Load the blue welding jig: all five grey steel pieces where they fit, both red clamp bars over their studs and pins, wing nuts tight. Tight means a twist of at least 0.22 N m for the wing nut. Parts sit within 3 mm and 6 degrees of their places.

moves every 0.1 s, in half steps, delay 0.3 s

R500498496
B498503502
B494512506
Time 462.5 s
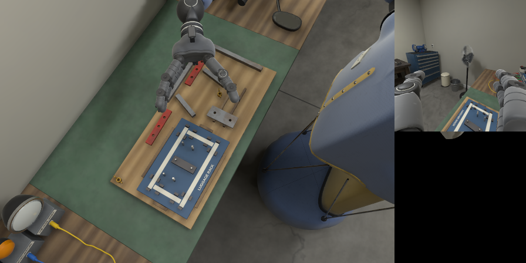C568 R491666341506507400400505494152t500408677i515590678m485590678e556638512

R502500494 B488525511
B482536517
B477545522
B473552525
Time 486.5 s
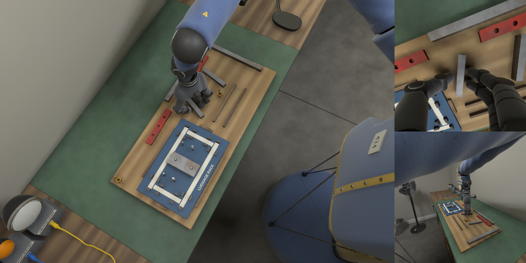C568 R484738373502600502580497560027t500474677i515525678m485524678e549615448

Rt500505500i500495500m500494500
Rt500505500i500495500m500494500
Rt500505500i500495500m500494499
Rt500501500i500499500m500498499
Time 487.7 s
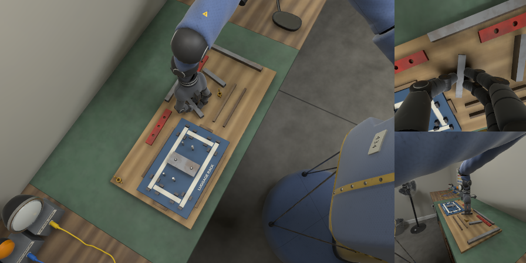C568 R484738373503600502580497560010t500483676i515516678m485515678e549615448

R500476498
hold
hold
hold
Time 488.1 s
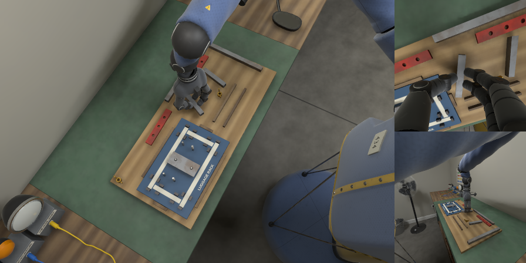C568 R484732373502600502580497560010t500483676i515516678m485515678e551611448

R497490482500498500500
R492480464500494500500e484468465
R485468439502490500500e475442439
R480458419502488500500e465450430
R475458403500486500500e458468428
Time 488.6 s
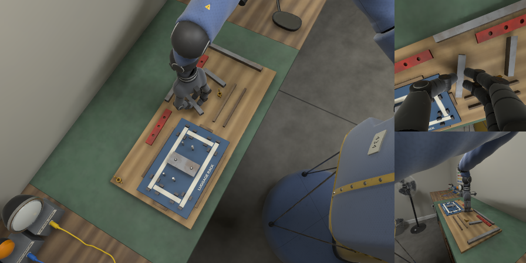C568 R484731372502600502580497560010t500483676i515516678m485515678e550611447

R473462397500484500500e454478426
R471474392500482500500e448486421
R471484390498482500500e446494417
R470492386498482500500e446500413
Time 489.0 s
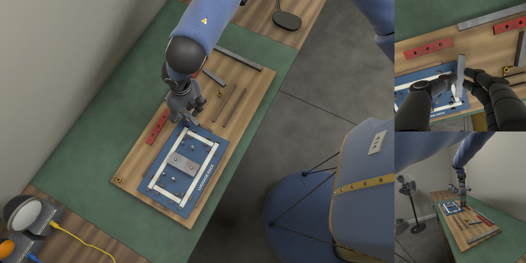C568 R480724357502600503575496567010t500483676i515516678m485515678e543600432

R472496386500482500500e446504409
R472498384500482500500e449506407
R472498386498482500500e455504406
R472500386498482502500
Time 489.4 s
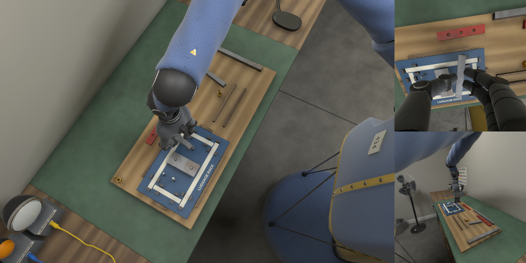C568 R473721334503600503565496576010t500483676i515516678m485515678e532597414

R471504392500482502500
R476526411500486502500
R483548435500490500500
R492552466
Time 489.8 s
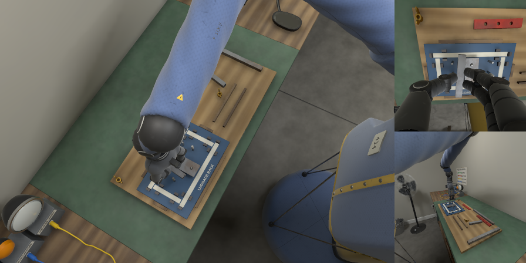C568 R467721310503600503555496584010t500483676i515516678m485515678e523597393

R499542488498498502500
R502520500
hold
hold
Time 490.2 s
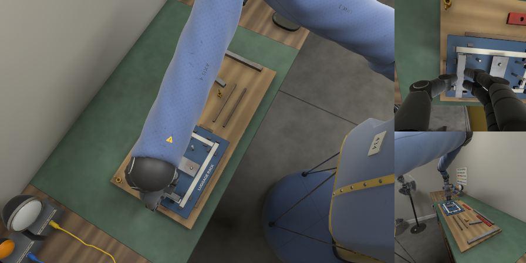C568 R463729296503600504548495588010t500483676i515516678m485515678e516603379

hold
R502500498
R502504498
R502506498
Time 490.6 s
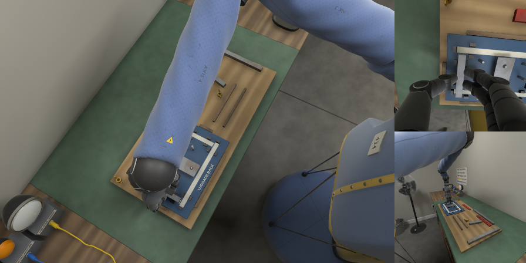C568 R463732296502600503548496588010t500483676i515516678m485515678e515605380

R500508498
R500510498
R502510498
R502508498
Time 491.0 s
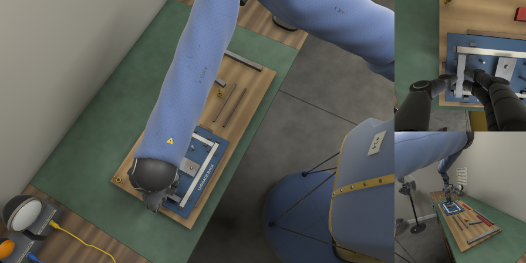C568 R463733296502600503548496588010t500483676i515516678m485515678e515606380

R502498498
hold
hold
hold
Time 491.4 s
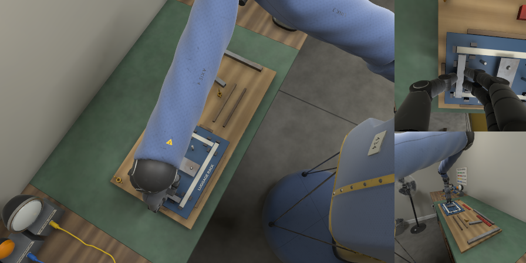C568 R463735296502600503548496588010t500483676i515516678m485515678e514607380

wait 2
Rt500517492m500485494
Rt500508497i500493498m500493498
Rt500499500i500501500m500500501
Rt500498500i500502500m500502500
Rt500498500i500503500m500503500
Rt500498500i500503500m500504500
hold
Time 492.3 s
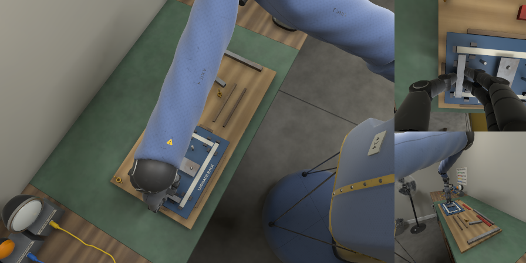C568 R463735296502600503548496588012t500482676i515517678m485515678e514607380

Rm500504500
hold
R500486498m500503500
R500466498m500501500
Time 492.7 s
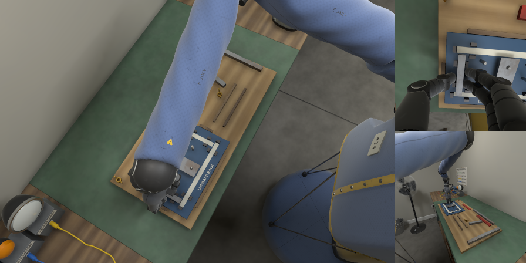C568 R463735296502600503548496588018t500479677i515520678m485518678e514607380

R507446512502514504500t500496500i500504500m500504500
R518436535502536506500
R531446564502560510500
R540472588501580514500m500501500
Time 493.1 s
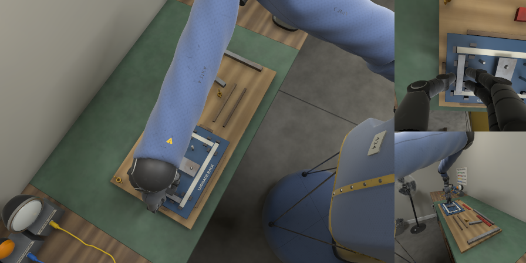C568 R463732296502600503548496588020t500478677i515520678m485521678e515606380

R545492598499592516500t500499500e535508606
R547500600497596518500e539510604
R547498598497594518500e543510600
R547498596495592518500e545514596
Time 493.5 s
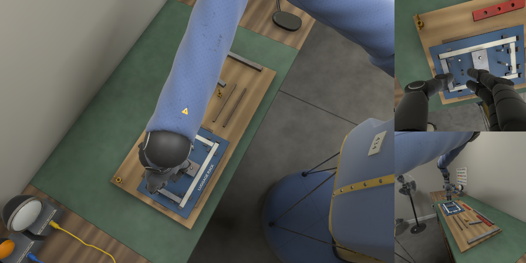C568 R468722308496600504578501563027t500475677i515524678m485525678e521602395

R545498596491594520500e551516597
R545498598489594519500e557516595
R545498598487594521500e561516595
R545498598485592521500e567516593
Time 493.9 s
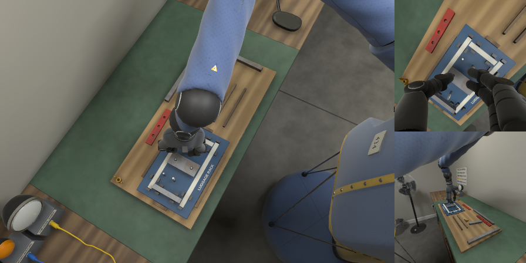C568 R478722330486599507599514498028t500474677i515524678m485525678e531603418

R545498596483590521500e572520592
R547500600479592523500e582524592
R547500598477592523500e586526590
R547502596475590523500e588530586
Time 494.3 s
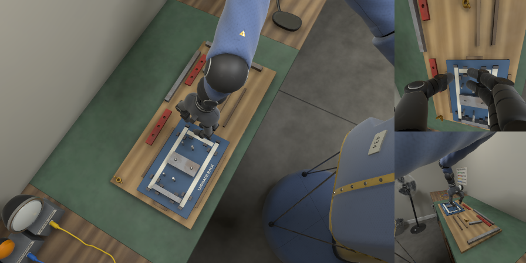C568 R487722351476597510572525435028t500474677i515524678m485525678e544606438

R545506598473590525500e594538585
R545510598473588527500e600542585
R543510592471580525500e609522569
R540508582473572523500e605510557
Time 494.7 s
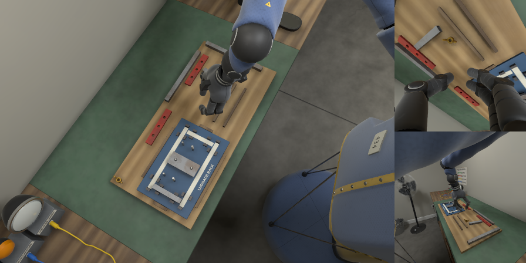C568 R496723373467594512512517402028t500474677i515524678m485525678e562611457

R533504568477560519500e592508545
R524504547481544513500e573500530
R513500525490526507500e545490516
R505498510
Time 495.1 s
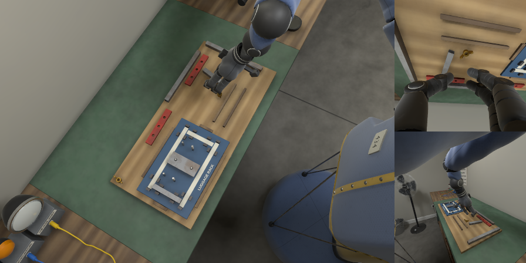C568 R505725393458589515453493412028t500474677i515524678m485525678e584615472

R502498500500502500500
hold
hold
R496502500495500488500
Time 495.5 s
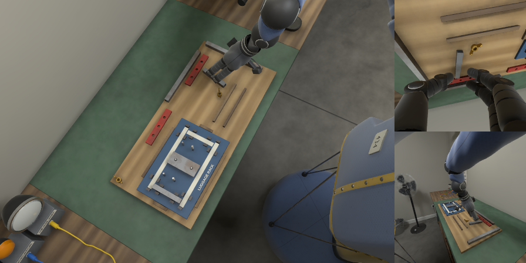C568 R508726400455588516436481425028t500474677i515524678m485525678e593614475

R490508503489500473500
R482518509482500457500
R475526511477500449500e468512492
R478532507478498453500
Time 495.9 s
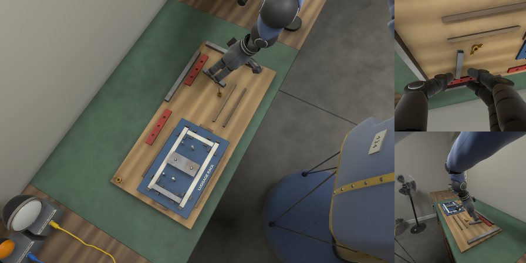C568 R508726401458590515436483425028t500474677i515524678m485525678e593614475

R484538503484498465500
R494534502491500482500
R498524500t500505500i500495500m500495500
R502510498
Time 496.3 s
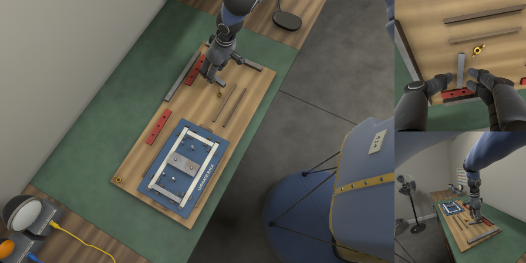C568 R504731403486599503432492427028t500474677i515524678m485525678e587616473

Rt500505500i500495500m500494500
Rt500505500i500494500m500494500
Rt500505500i500494500m500494500
Rt500505500i500494500m500494500
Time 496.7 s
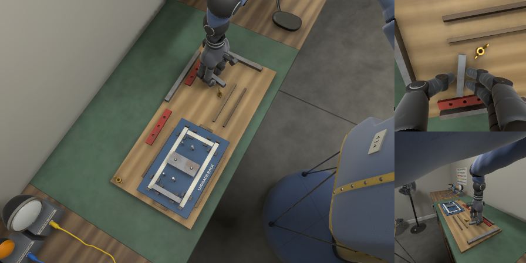C568 R503738403498600497432496427021t500477677i515521678m485521678e583620473

Rt500504499i500497499m500497499
Rt500511495i500492496m500492496
Rt500518492i500487494m500487494
Rt500519491i500485494m500485494
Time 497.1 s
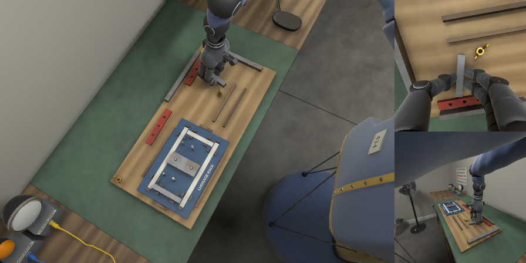C568 R503738403497600497432496427012t500482677i515516679m485516679e583620473

R500494496t500519491i500484494m500484494
R500484496
R502474496
R502466498
R502464498e510482497
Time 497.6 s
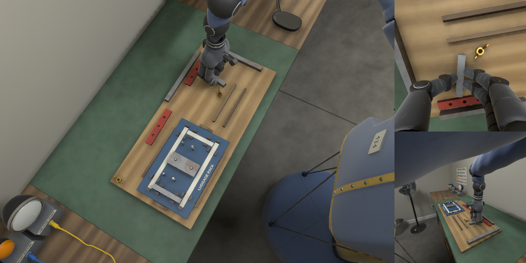C568 R503738403497600497432496427010t500483676i515516678m485516678e583620473

R500476498
hold
R500496498
hold
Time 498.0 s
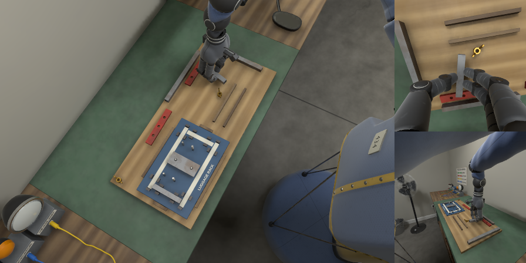C568 R503732403497600497432496427010t500483676i515516678m485516678e585617473

R500496494
R497492478502498500500
R492488456502496500500
R484484423500492500500
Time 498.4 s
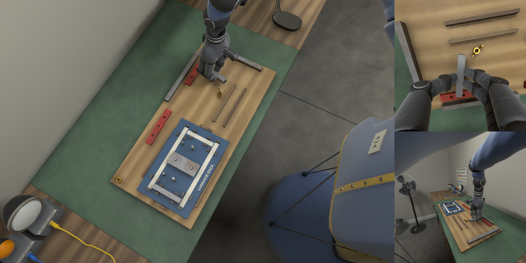C568 R503732403497600497432496427010t500483676i515516678m485516678e585616472

R479484397500488498500e428478452
R476486383500486498500e417476440
R474490375500486500500e411480432
R472496374498486500500e411490430
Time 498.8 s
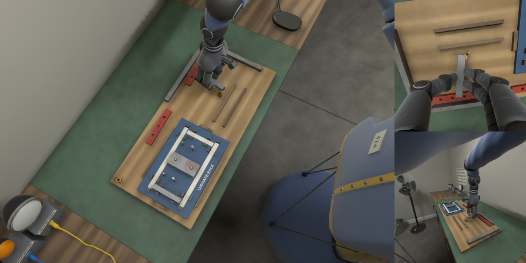C568 R500729391498600497435496424010t500483676i515516678m485516678e578614468

R472502374498486500500e412494426
R476510383498488500500e417502428
R477514391500488500500e423508432
R482512413498490502500e443510445
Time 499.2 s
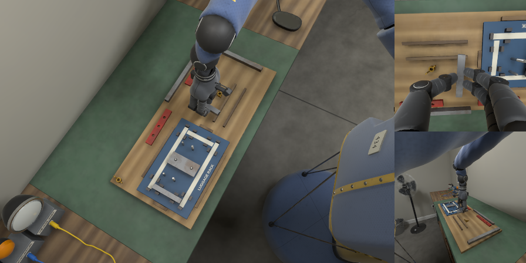C568 R495729366499600498443498418010t500483676i515516678m485516678e559608453

R489508441498494502500
R495502472
hold
hold
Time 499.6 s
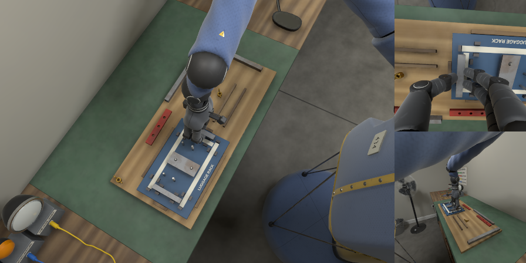C568 R490732345499600498450497414010t500483676i515516678m485516678e542608437

R502498498
hold
R500502498
R500506498
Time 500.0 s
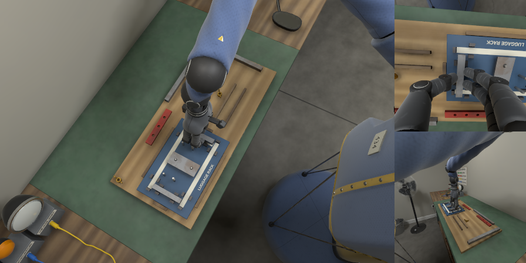C568 R490732343499600497450497413010t500483676i515516678m485516678e540609435

R500510498
R500510498500498502500
R500508498
R502508498
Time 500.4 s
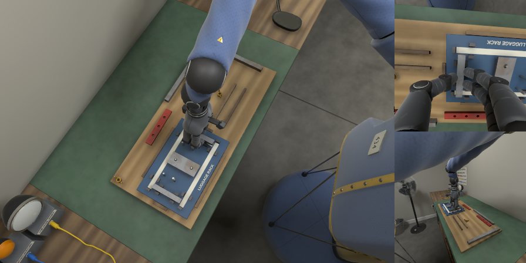C568 R490733343499600497450497413010t500483676i515516678m485516678e540609435

R502506496
R502498498
hold
hold
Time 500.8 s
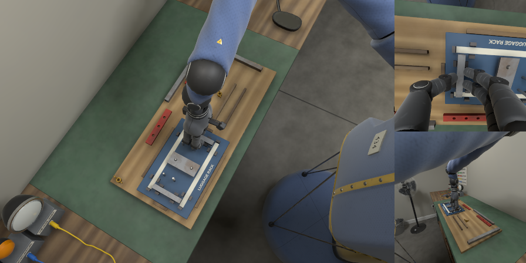C568 R489735343498600497451496413010t500483676i515516678m485516678e539611435

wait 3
Rt500516493i500486494m500486494
Rt500507497i500493498m500493498
Rt500499500i500501500m500501500
Rt500499500i500502500m500502500
Rt500498500i500503500m500503500
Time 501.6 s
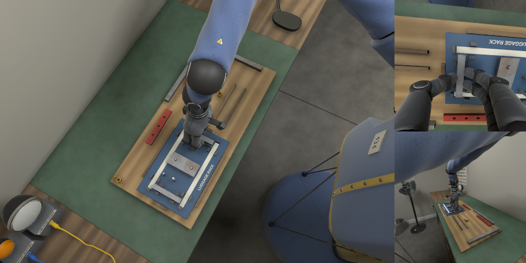C568 R489735343498600497451496413010t500483676i515516678m485516678e539611435

Rt500497500i500503500m500504500
hold
Rt500499500m500503501
Rm500503501
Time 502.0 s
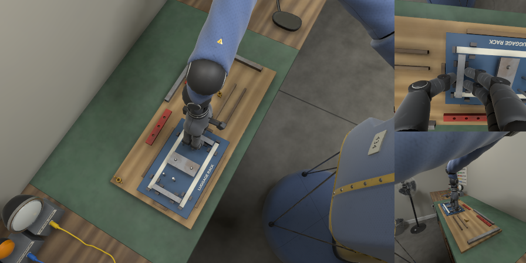C568 R490735343498600497451496413015t500480677i515519678m485518678e539611435

R500488504502504502500i500501500m500501500
R497472514502512504500t500499500
R490460538502524510500t500496500i500504500m500503500
R485454563503538518500
R477464591503556526500t500497500m500503500e565492561
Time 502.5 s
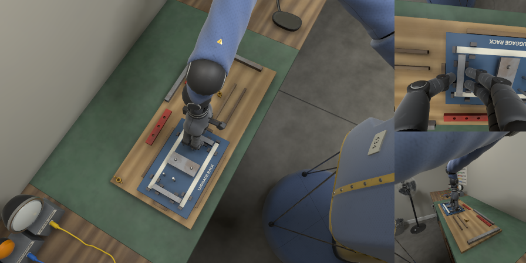C568 R489735344497600497450496413020t500478677i515521679m485521679e540611435

R473482607500566532500e571506570
R468494619496572538500e576522578
R468498619492572540500e576534580
R470498611488566537500e574540576
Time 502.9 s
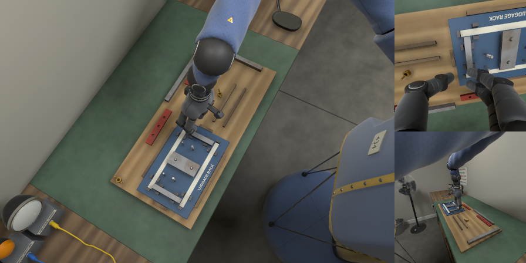C568 R487727354488599500434492426026t500475677i515524679m485524679e550608444

R475500601488558537500e569544567
R480500579489544529500e557538553
R487500553491530522500
R493498528495518514500
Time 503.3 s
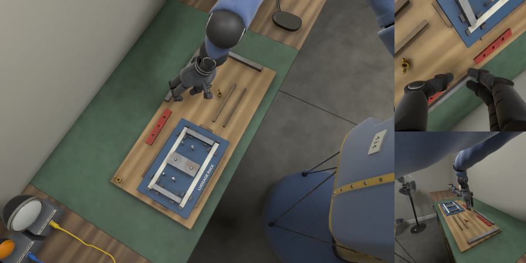C568 R478726382462592508410465474028t500474677i515524679m485525678e565613460

R498498508
hold
hold
R498502500494508492500
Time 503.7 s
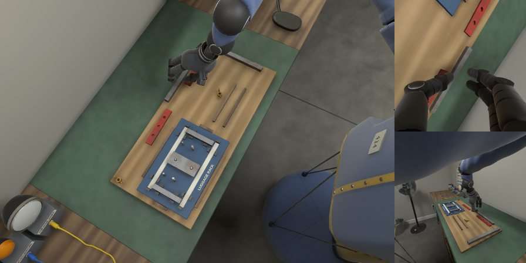C568 R475726394451586512413451497028t500474677i515524679m485525678e574619468

R494506502489516483500
R486510503481528473500
R482514503476538463500
R480516503476544457500e444506467
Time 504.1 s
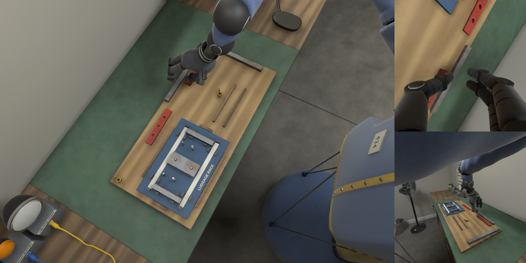C568 R474727395452587513413451502028t500474677i515524679m485525678e574619468

R482518505480544457500e438508461
R486526503486536465500e444518467
R490534502491524476500
R496532502497512488500
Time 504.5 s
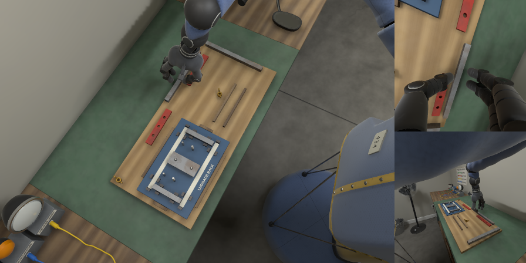C568 R471730396477597507408476530028t500474677i515524679m485525678e565619463

R500522500t500504500i500494500m500495500
R502510498t500505500m500494500
Rt500505500i500494500m500494500
Rt500505500i500493500m500494500
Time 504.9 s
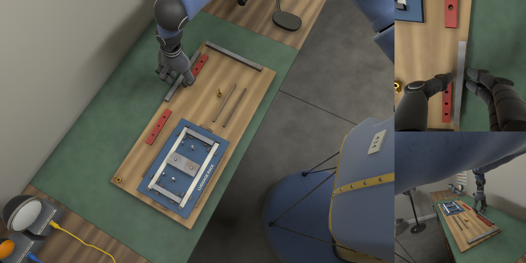C568 R469737397497600502413497549028t500474677i515524679m485525678e556623458

Rt500505500i500494500m500494500
Rt500506500i500498499m500494500
Rt500502499i500497499m500499499
Rt500510496i500491497m500493497
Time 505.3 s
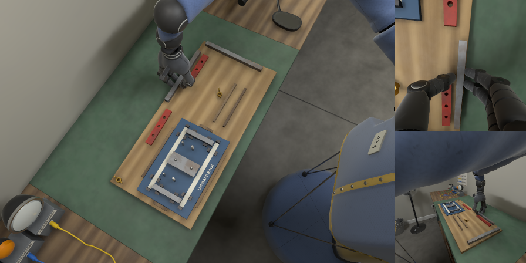C568 R470739397497600502413497549016t500479677i515518679m485518678e555624458

Rt500518492i500485494m500487494
R500498498t500524489i500481492m500482492
R500496498
R500486498
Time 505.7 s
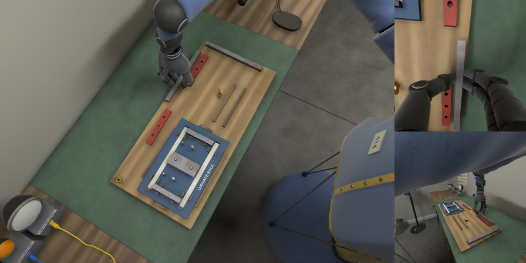C568 R470739397497600502413497549012t500481677i515515678m485515678e555624458

R500474498e504488498
R502464498e506464490
R502462498e507452484
R502472496e503466486
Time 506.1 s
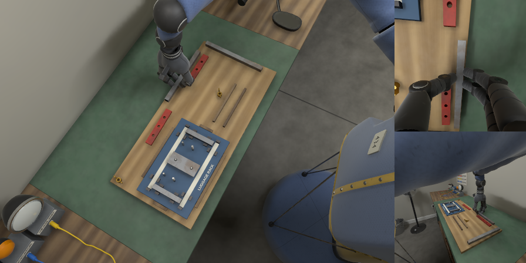C568 R469737397497600502413497549010t500482676i515514678m485515678e555624458

hold
hold
hold
R505492486502488500500
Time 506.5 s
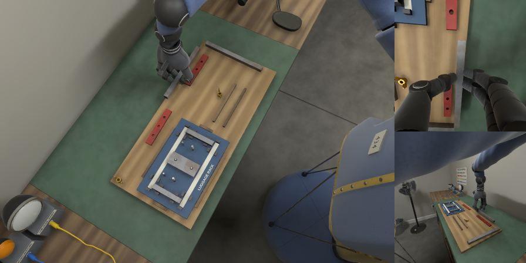C568 R470732397497600502413496549010t500482676i515514678m485514678e557615455

R509486472502472498500
R514480455502450498500
R521478441500434498500e491476480
R525474433500424496500e489468473
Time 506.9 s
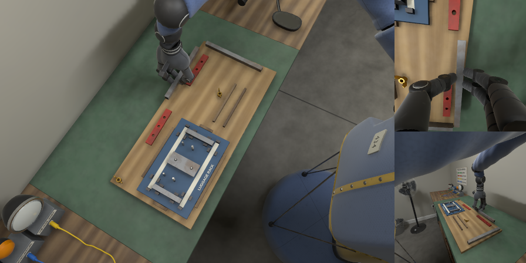C568 R470731396497600502410496544010t500482676i515514678m485514678e557615455

R524470429500420496500e486468469
R524474427500418498500e486470469
R524480427500416498500e486472469
R526486427500416498500e484476469
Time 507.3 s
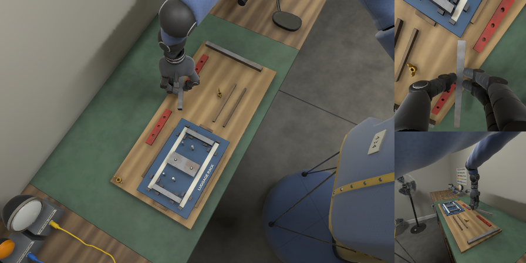C568 R474727384498600501400498496010t500482676i515514678m485514678e555609450

R526492427500416496500e482478469
R526494427498416498500e480480467
R526496427498418498500e480482467
R526496427498416498500e480484465
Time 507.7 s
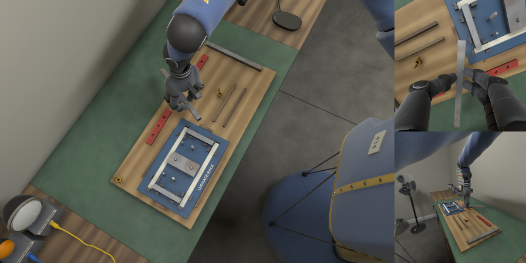C568 R479724369499600501421499439010t500482676i515514678m485514678e552603443

R526498427498416500500e480484463
R524496429498418500500e480484463
R524496427498416500500e478482459
R526496427498416500500e480484459
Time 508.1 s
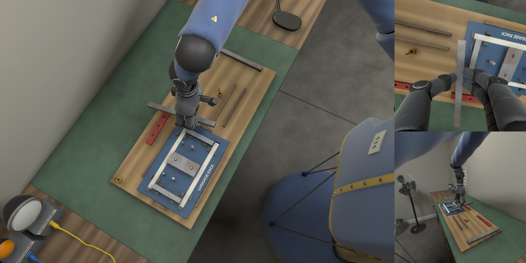C568 R484724355500600499464499407010t500482676i515514678m485515678e547598435

R526496427496418500500e480484459
R526498427496418500500e480484457
R524500429496418502500e480486455
R523506431496420502500e478492457
